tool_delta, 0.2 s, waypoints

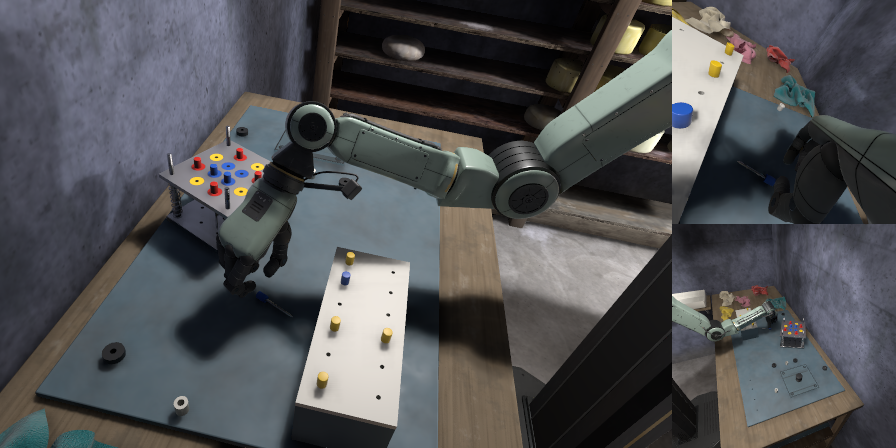R -59 560 482, 0 100 0, -62 0 -78, 11, tips 22 35 128, 23 78 131, 8 52 89, -13 48 80. Base. Camera 1493, 8 66 75, 99 -12 0

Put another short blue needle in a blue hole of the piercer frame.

R500500521500500494501t500500500i499500500m500500500r500500500 B500500500
